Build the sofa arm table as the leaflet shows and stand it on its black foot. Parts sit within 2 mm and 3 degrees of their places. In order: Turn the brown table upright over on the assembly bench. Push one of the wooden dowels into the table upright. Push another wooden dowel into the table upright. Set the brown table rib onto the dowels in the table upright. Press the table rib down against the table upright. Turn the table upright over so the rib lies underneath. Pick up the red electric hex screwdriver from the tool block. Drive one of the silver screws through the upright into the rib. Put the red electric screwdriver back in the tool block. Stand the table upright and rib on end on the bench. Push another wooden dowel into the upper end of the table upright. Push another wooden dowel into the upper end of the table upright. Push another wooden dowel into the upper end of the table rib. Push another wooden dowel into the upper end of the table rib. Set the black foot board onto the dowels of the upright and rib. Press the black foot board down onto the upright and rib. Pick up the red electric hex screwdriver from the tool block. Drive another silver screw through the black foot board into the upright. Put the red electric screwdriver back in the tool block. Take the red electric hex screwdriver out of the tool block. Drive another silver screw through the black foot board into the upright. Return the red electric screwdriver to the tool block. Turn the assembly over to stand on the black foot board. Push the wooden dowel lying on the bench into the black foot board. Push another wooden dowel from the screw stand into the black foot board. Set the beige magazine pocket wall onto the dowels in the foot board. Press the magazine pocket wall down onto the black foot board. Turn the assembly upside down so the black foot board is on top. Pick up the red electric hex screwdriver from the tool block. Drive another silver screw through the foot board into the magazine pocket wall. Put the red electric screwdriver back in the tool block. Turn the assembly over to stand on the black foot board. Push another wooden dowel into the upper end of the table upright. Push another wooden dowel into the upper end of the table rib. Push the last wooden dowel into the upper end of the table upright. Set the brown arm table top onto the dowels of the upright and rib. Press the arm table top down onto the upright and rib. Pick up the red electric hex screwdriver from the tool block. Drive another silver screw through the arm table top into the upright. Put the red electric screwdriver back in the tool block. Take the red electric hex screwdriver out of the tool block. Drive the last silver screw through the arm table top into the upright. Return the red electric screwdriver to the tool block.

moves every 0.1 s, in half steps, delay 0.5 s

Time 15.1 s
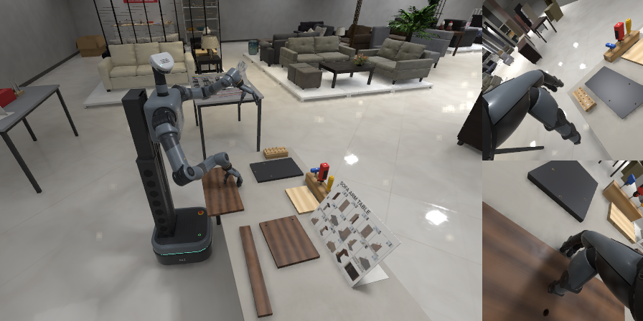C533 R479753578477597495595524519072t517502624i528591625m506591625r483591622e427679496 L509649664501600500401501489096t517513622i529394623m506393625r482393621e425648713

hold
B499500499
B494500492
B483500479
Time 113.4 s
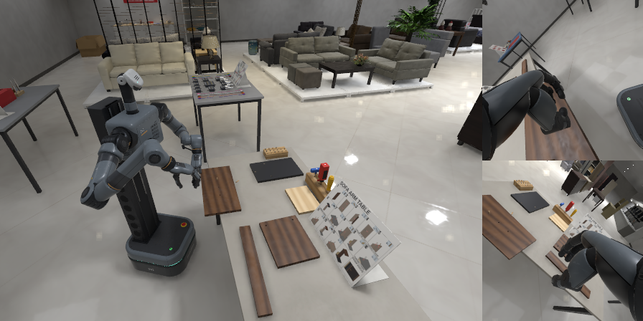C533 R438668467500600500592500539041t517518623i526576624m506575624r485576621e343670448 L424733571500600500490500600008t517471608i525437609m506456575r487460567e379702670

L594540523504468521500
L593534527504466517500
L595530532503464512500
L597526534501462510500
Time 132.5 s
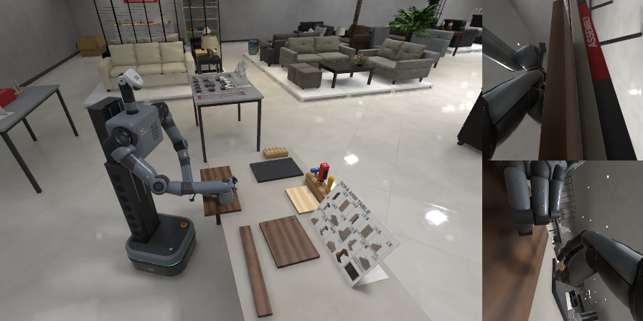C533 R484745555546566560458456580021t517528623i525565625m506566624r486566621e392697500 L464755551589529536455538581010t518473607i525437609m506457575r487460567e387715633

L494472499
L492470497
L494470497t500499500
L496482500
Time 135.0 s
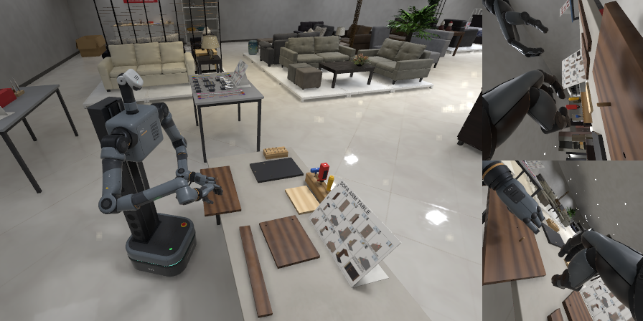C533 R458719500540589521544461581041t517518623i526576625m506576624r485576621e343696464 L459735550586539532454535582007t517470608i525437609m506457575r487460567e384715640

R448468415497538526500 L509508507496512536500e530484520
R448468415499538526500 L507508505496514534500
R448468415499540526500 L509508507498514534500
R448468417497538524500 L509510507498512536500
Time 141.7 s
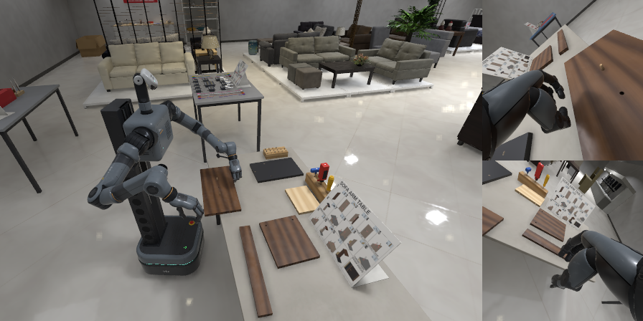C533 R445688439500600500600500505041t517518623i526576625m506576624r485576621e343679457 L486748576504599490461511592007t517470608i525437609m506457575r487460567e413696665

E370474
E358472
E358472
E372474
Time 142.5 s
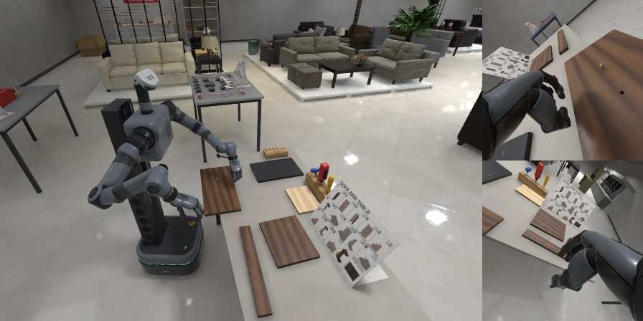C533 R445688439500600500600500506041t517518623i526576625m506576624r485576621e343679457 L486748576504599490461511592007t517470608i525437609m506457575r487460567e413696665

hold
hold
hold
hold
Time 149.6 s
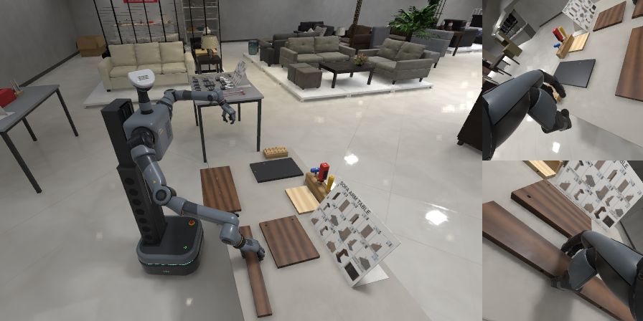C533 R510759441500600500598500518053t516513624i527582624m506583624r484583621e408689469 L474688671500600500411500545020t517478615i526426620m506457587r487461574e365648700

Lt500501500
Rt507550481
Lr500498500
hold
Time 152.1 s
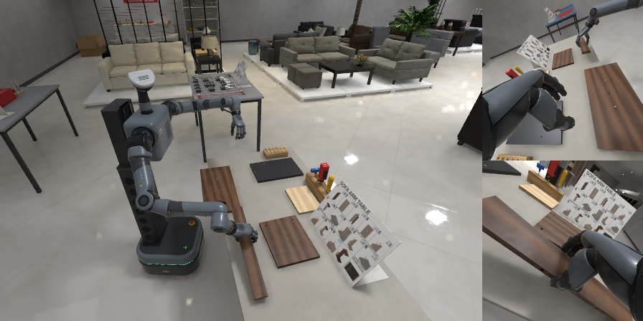C533 R498741458508598518595487527053t518513624i527582624m506583625r484583621e386692462 L488688614479597485449502586047t517486624i526423625m506423625r485422621e413666687

R454466580526484486500 L524500397489528506500
R460464582528484485500 L525500396488528508500
R467464581528484485500 L527500400489528506500
R474466579528484487500 L525500401489528506500
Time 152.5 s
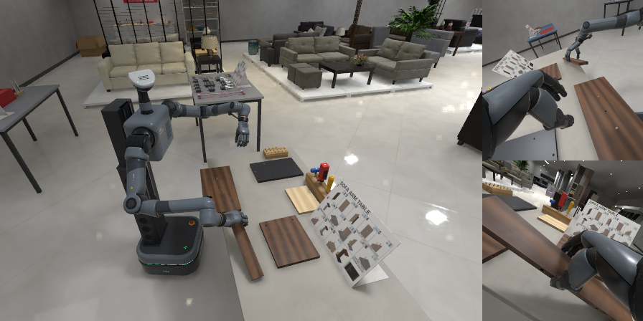C533 R489734474514592536591473532053t518513624i527582624m506583625r484583621e375696463 L493689594470594483467507594043t517483624i526424625m506423625r485423621e427669674

R479466576528484487500 L520504407490526505500
R485466579528484485500 L505522426493520505500
R489464580528484485500 L491536448494512503500
R494462581528484485500 L490528475
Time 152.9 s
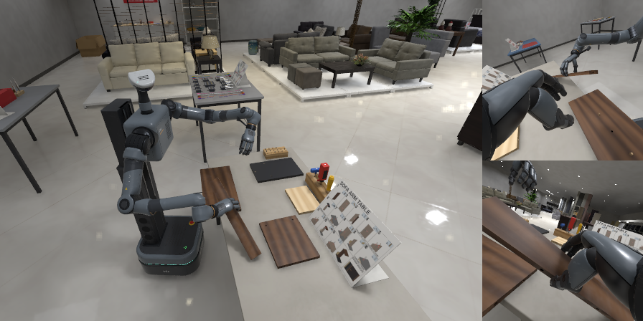C533 R479726492519582555583457536053t518513624i527582624m506583625r484582621e365700468 L498689571460590483488514598044t517483624i526423625m506423625r485423621e442669652

R499464581528484485500
R502466578528484485500e526522534
R505464578529482483500e530520535
R506464576528484485500t504551481i498470494
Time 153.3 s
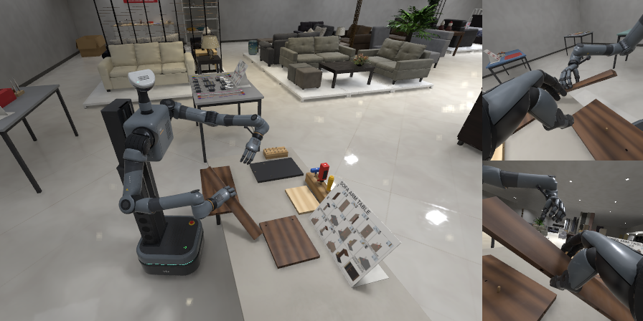C533 R475718512518564574572440534053t518513624i527582624m506582625r484582621e362707477 L500693551453587485506520598044t517483624i526423625m506423625r485423621e449661622

R506466576528484485500
R505464578528484485500
R505468575526484486500
R503480544517490491500
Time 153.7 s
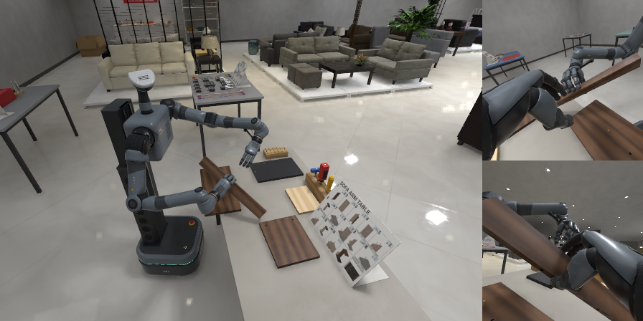C533 R475709530514545588560425528053t518513624i527582624m506582625r484582621e368712485 L500694550453587484506521598044t517483624i526423625m506423625r485423621e449662622

R501492514
hold
R497498497 L497498497
L499500499
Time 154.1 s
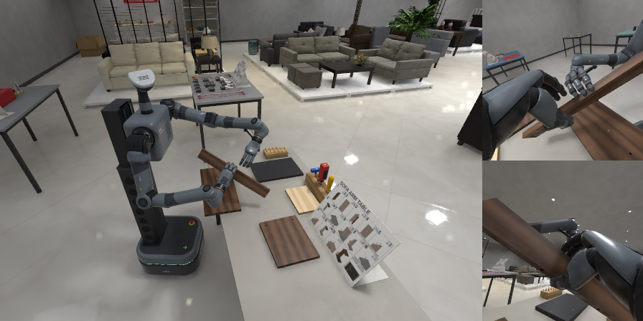C533 R476702545508526596550415519053t518513624i527582624m506582625r484582621e374715493 L500694550453587484505521598044t517483624i526423625m506423625r485423621e449662622

L499512499500498503500
L497522497500496506500
L494528495
L491528495500498503500
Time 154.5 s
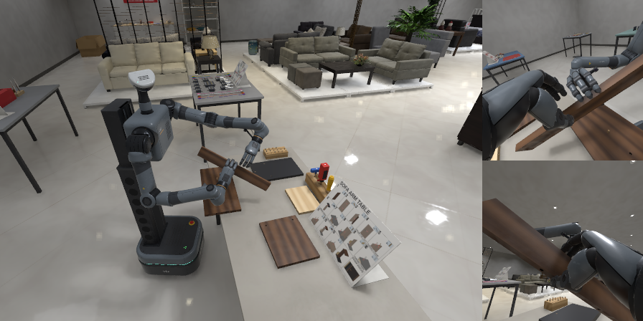C533 R476700548505521598547413517053t518513624i527582625m506582625r484582621e377716497 L500694550453587484505521598044t517483624i526423625m506423625r485423621e449662622

L486528495
L483526495e495518514
L483526495
L486524495
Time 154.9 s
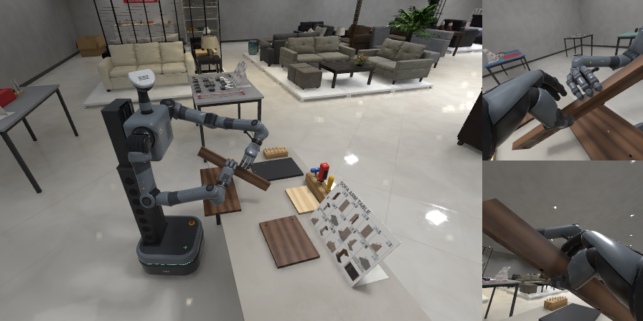C533 R476700548505522597547413517053t518513624i527582625m506582625r484582621e377716497 L500697549451586483503521598044t517483624i526423625m506423625r485423621e448663621

L490516496
hold
hold
Lt500497500i500503500m500503500r500503500
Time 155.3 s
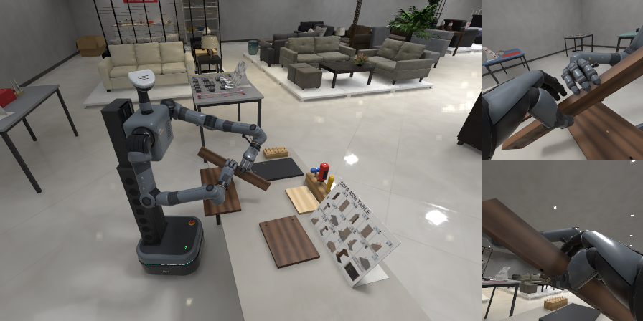C533 R476700548505522597547413517053t518513624i527582625m506582625r484582621e377716497 L496704548451585483503521598044t517483624i526423625m506423625r485423621e447668623

Lt500495500i500505500m500505500r500505500
Lt500495500i500505500m500505500r500505500
Rt503551481r500493500 Lt500495500i500505500m500505500r500505500
Lt500495500i500505500m500505500r500505500
Lt500495500i500505500m500505500r500505500
Lt500495500i499505500m500505500r500506500
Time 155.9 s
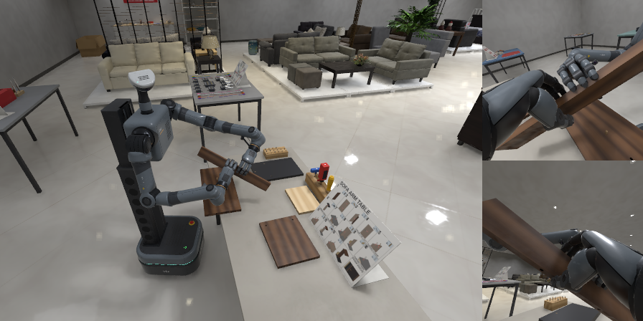C533 R476700548505522597547413517053t518513624i527582625m506582625r484582621e377716497 L495707548450585483502521598043t517483624i526423625m506423625r485423621e446669624

Lt500495500i499505500m500505500r500506500
Lt500495500i499505500m500505500r500506500
Lt500495500i499506500m500505500r501506500
Lt500494500i499506500m500505500r501506500
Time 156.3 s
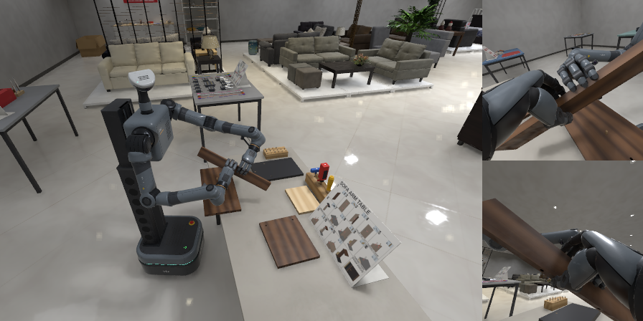C533 R476700548505522597547413517053t516513624i527582625m506582625r484583621e377716497 L495707548450585483502521598031t517477624i526430625m506430625r485430621e446669624

Lt500500499i499506500m500505500r500501500
Li500501499m500503500
Lt502478493i499511496m500505498r500504498
Rt506551481r500492499 Lt505460482i498520491m500509495r500506498
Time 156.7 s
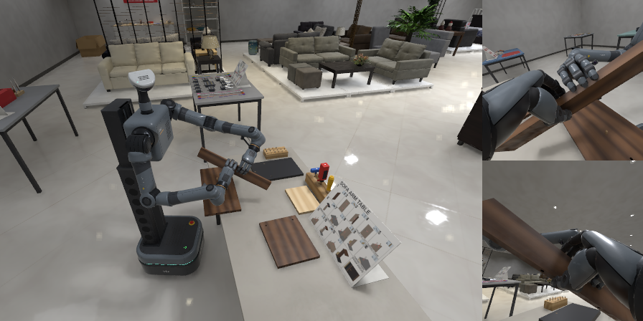C533 R476700548505522597547414517053t516513624i527582625m506583625r484583621e377716497 L495707548450585483502521598019t517471624i525436625m506436625r486437621e446669624

Lt508450472i498527487m500513493r501507497
Lt508452472i498527486m500514493r501508497
Lm500514493
Li498528486
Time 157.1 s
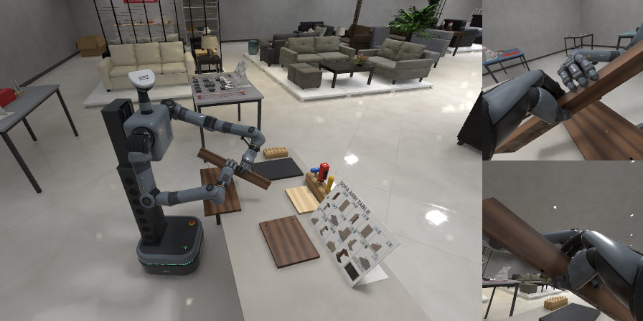C533 R476700548505522597547414517053t516513624i527582625m506583625r484583621e376716497 L495706548450585483502521598015t517472624i525440625m506440625r486440621e446669624

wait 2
Rt503528494i499485498m500491498r500496500
Rt501500500i500499500m500499500r500499500
Rt500499500i500501500m500501500r500501500
R499500501t500499500i500502500m500502500r500502500
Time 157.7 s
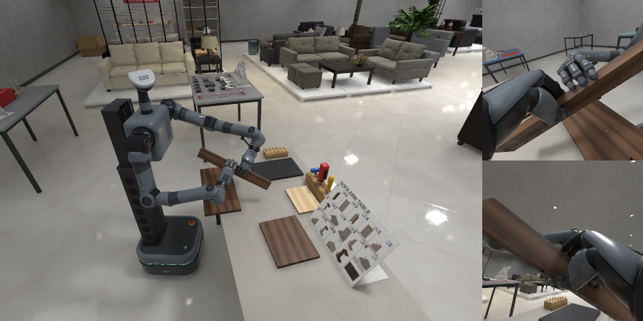C533 R476700548505522598547413517053t516513624i527582625m506583625r484583621e377716497 L495707548450585483503521598011t516468623i525441625m506440625r486440621e446669624

Ri500503500m500503500r500503500
Rt500499500i500503500m500503500r500504500
Rt501492499i501508500m500508500r499508500
Rt501487499i501513500m500513500r499513500
Rm500511500
Rt501496501i500504500m500505500r500505500
Rt500501501i500498500m500499500r500499500
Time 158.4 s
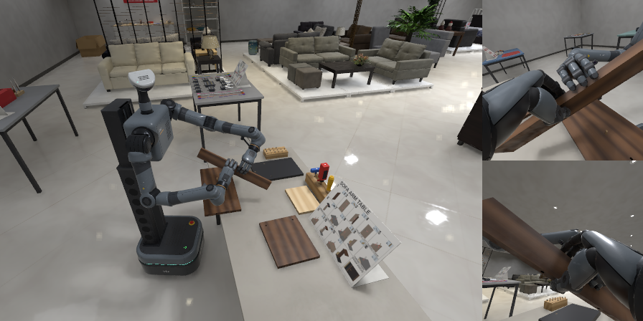C533 R476700548505522598547413517059t516509623i527584625m506585625r484585621e377716497 L495707548450585483502521598011t516468623i525440625m506440625r486440621e446669624

Rt500503501i500496500m500497500r500496500
Rm500497500
Ri500499500
Rt500501500
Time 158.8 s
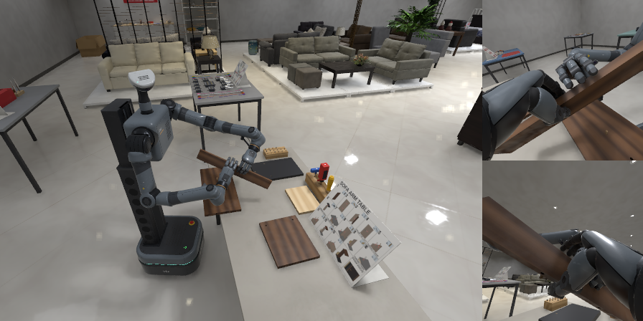C533 R476700548505522597547413517082t517498623i528596625m506596625r483597621e377716497 L495707547451585483502521598011t516468623i525440625m506440625r486440621e446669624

hold
hold
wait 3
R500496492
R499494477
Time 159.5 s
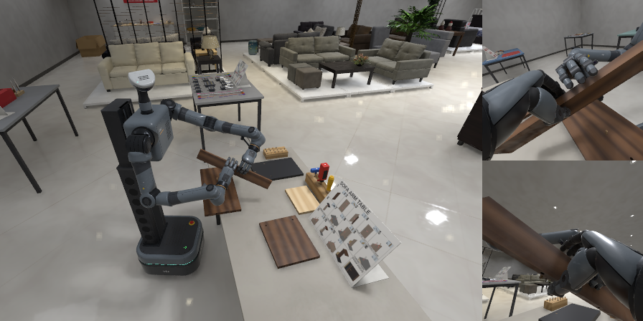C533 R476700548505522597547413517077t517500624i528593625m506594625r483594621e377716497 L495707548451585483502521598011t516468623i525440625m506440625r486440621e446669624

R497492468
R496490463
R497490462
R497492465
R497494473
R498496487
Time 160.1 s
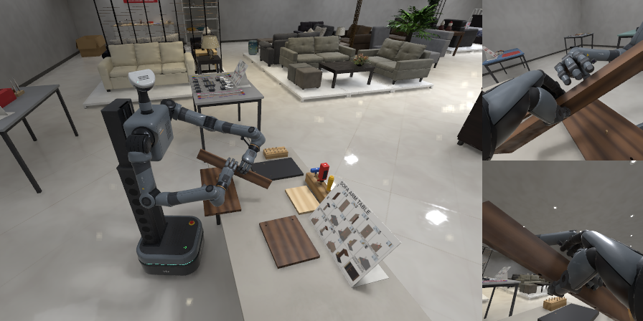C533 R476700545505522597547413517077t517500624i528593625m506594625r483594621e377716496 L495707548451585483502521598011t516468623i525440625m506440625r486440621e446669624

hold
hold
hold
hold
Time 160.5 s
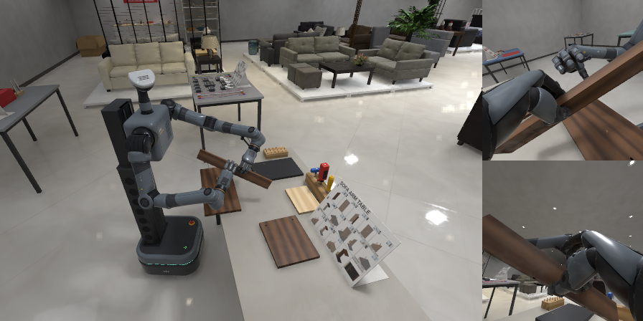C533 R475698537505522597547413517077t517500624i528593625m506594625r483594621e376715493 L495707548451585483502521598011t516468623i525440625m506440625r486440621e446669624

R500492473480506507500 L495490538504488496500
R498484446459512512500 L488484578510478492500
R494478438452514513500 L482482600510474492500
R496478439452514513500e479452416 L482476600508476491500
R499478436452514513500 L485478597511476491500
R500480435452514513500 L486482593512476492500t509454473m500515492e453494598
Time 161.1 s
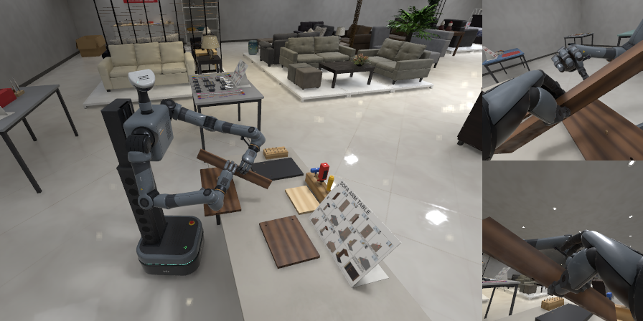C533 R475698536505522597547413517077t517500624i528593625m506594625r483594621e376715493 L495707548451585483502521598011t516468623i525440625m506440625r486440621e446669624

R500482435451514515500 L486482595511474491500e450488593
R500482441451514515500 L486480595511476491500e444484585
R499480442452514513500 L485480597510476492500e443480578
R499482439452514513500 L487480597510474492500
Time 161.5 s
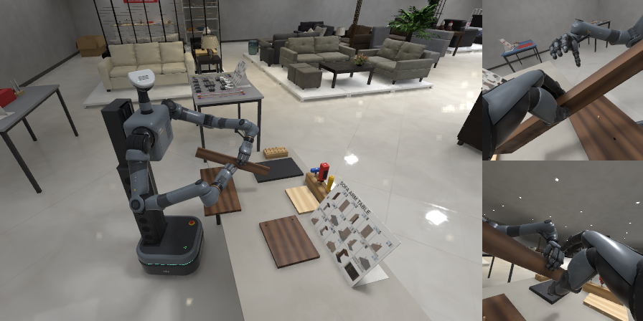C533 R475695522511557581559431541077t517500624i528593625m506594625r483594621e371704472 L492703570462590481484513598011t516468623i525440625m506440625r486440621e436677656

R500484438451514515500 L486482595511474491500
R502484439450514514500 L487480594511476491500
R502484442450514514500 L486482595512476492500
R500486446454514515500 L485482597512476492500
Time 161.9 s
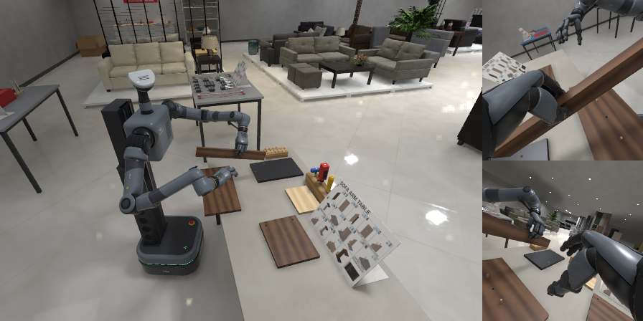C533 R475693509511581558570453554077t517500624i528593625m506594625r483594621e371693461 L489700588471594483468507594011t518468623i525440625m506441624r486442620e427674671

R500492465471508508500 L486482595511476491500
R499496486 L486482595511474491500
R500500497497500500500 L484482594511474491500
L486480595511474491500
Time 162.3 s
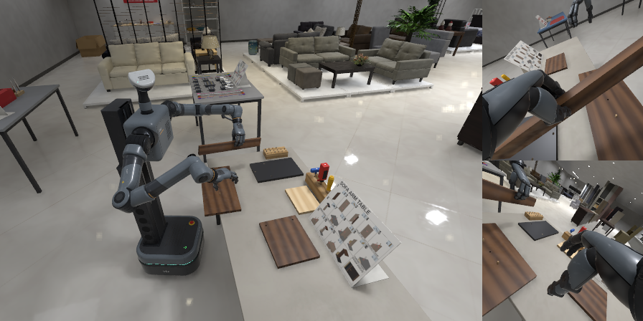C533 R475690494506597523579482558077t517500624i528593625m506594625r483594621e372678451 L487696609481597486450503587011t518468623i525440625m506441624r486442620e413669686

L486482595511476491500
L486484590510476492500
L490488558507484495500t506454474i498529485
L497494521
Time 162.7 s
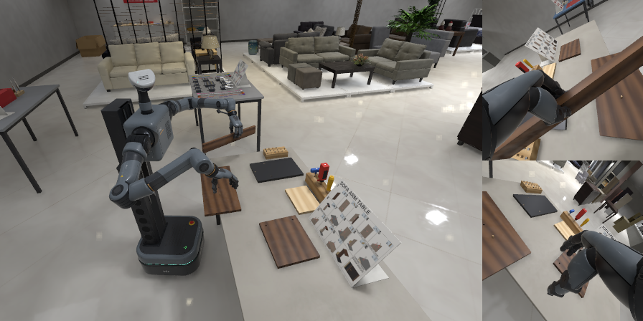C533 R476688485500600500584500555077t517500624i528593625m506594625r483594621e375668447 L483692633492599492432500574011t518468623i525440625m506441624r486442620e392656698

L501496501
L503498497501500501500
hold
R497498500
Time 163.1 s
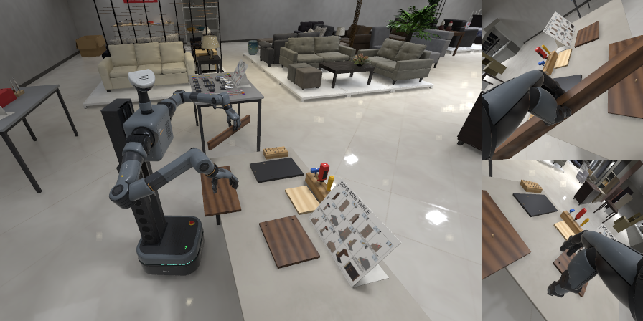C533 R476688485500600500584500555077t517500624i528593625m506594625r483594621e375668447 L481689653500600499420501560011t518468623i525440625m506441624r486442620e378650700

L497496500
R499494501e500494500 L499490501e500494500
R500484500e500482500 L500480500e500482500
R499470499e500470500 L500468500e500470500
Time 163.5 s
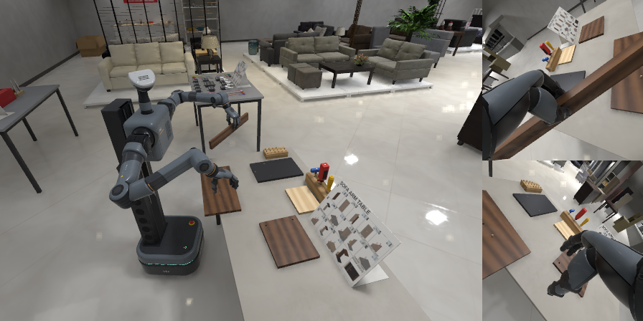C533 R476688485500600500584500555077t517500624i528593625m506594625r483594621e375668447 L481688654500600500420500560011t518468623i525440625m506441624r486442620e379649700

R499458499e500462500 L499458499e500462500
R499448499e503456500 L499448499e500458500
R500446500e503452500 L499444499e500456500
R500454500e501454499 L499452499e500456500
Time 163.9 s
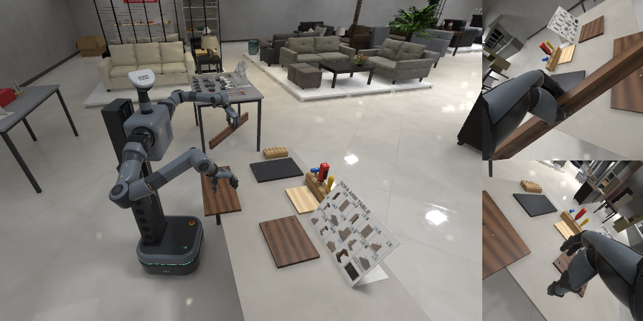C533 R475688485500600500584500555077t517500624i528593625m506594625r483594621e375667447 L481688654500600500420500560011t518468623i525440625m506441624r486442620e379649700

R500460500e500460500 L500458500e500458500
R500462500e500462500 L500458500e500460500
R500464500e500462500 L500460500e500462500
R497462500e500462500 L497460500e500462500
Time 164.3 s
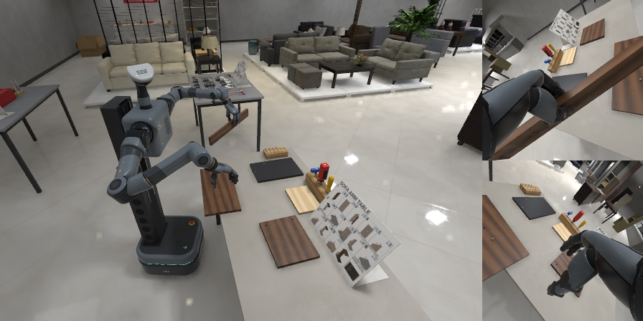C533 R476677485500600500584500555077t517500624i528593625m506594625r483594621e375657447 L481677654500600500420500560011t518468623i525440625m506441624r486442620e379639700

R497460500e500462500 L499458499e500462500
R499462499e500462500 L499460499e500462500
R500462500e500462500 L500460500e500462500
R500462500e500462500 L500460500e500462500
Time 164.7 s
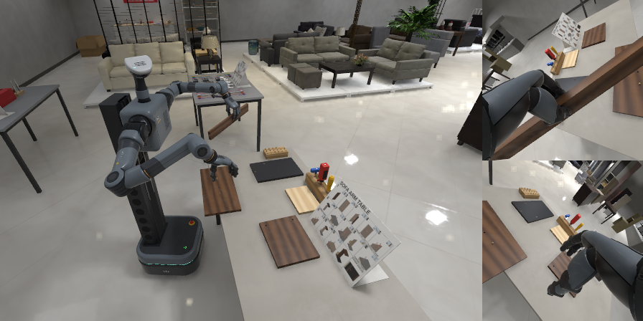C533 R476669485500600500584500555077t517500624i528593625m506594625r483594621e375650447 L481669654500600500420500560011t518468623i525440625m506441624r486442620e379632700

R500464500e500464500 L500462500e500462500
R499466499e499464501 L500462500e500462500
R499472499e496464502 L497470500e500462500
R500484500e497476500 L499484499e497476500
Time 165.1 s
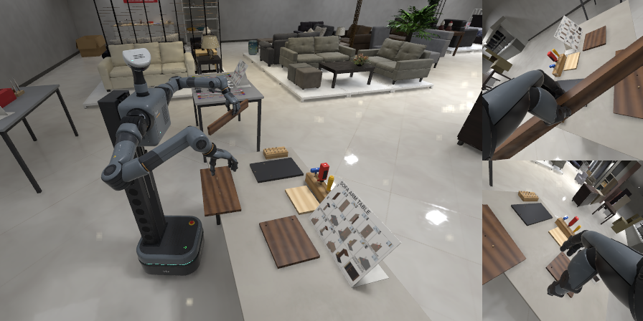C533 R476659485500600500584500555077t517500624i528593625m506594625r483594621e375639447 L480660654500600500420500560011t518468623i525440625m506441624r486442620e379621700

hold
R499500499 L500496500
hold
Lt505454474i497530484r500505498
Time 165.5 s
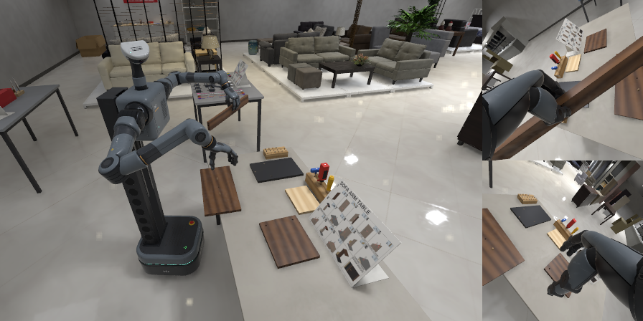C533 R476652485500600500584500555077t517500624i528593625m506594625r483594621e375633447 L481653654500600500420500560011t518468623i525440625m506441624r486442620e379615700

hold
E508505
E531519
E563538
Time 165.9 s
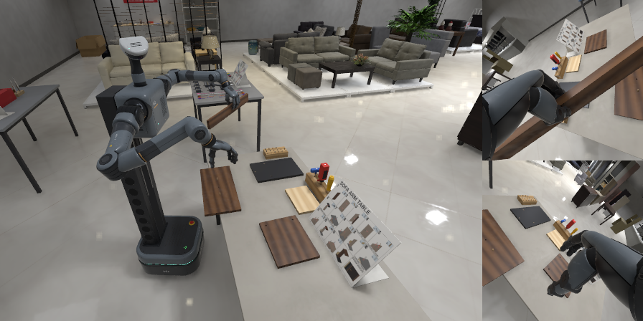C533 R476651485500600500584500555077t517500624i528593625m506594625r483594621e375630447 L481651654500600500420500560011t518468623i525440625m506441624r486442620e379612700

E595558
E617571
E624575
E613569
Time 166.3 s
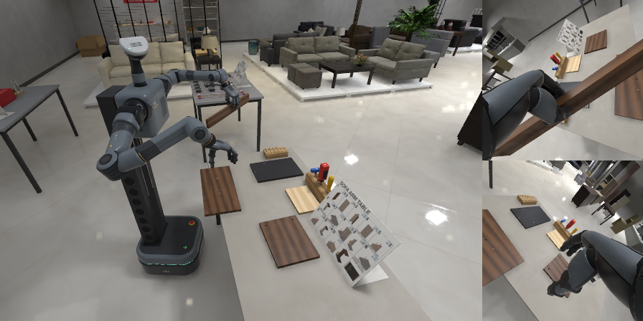C533 R475651485500600500584500555077t517500624i528593625m506594625r483594621e375630447 L481651654500600500420500560011t517468623i525440625m506441624r486441621e379612700

E587553
E552532
hold
hold
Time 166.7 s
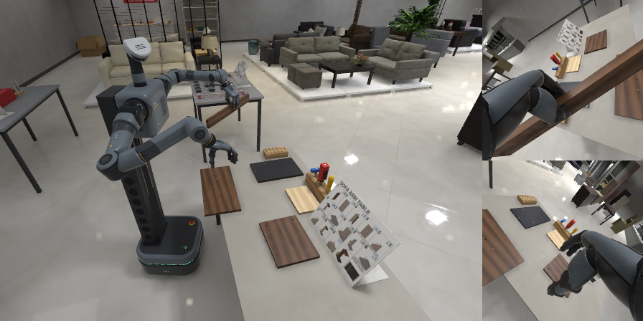C533 R476651485500600500584500555077t517500624i528593625m506594625r483594621e375630447 L481651654500600500420500560011t517468623i525440625m506441624r486441621e379612700

hold
hold
hold
hold
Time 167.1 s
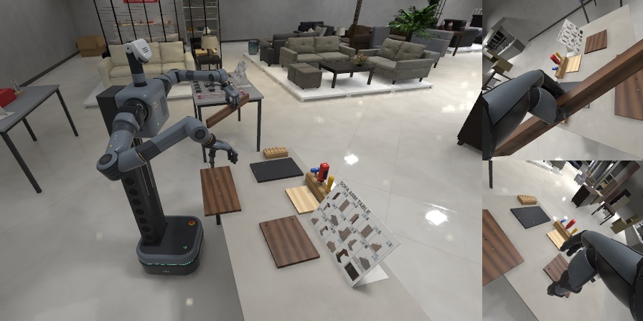C533 R476651485500600500584500555077t517500624i528593625m506594625r483594621e375630447 L481651654500600500420500560011t517468623i525440625m506441624r486441621e379612700

L505528470498492500500
L512558440498484500500
L516568428498480500500
L516568428498480500500
L514568426498480500500
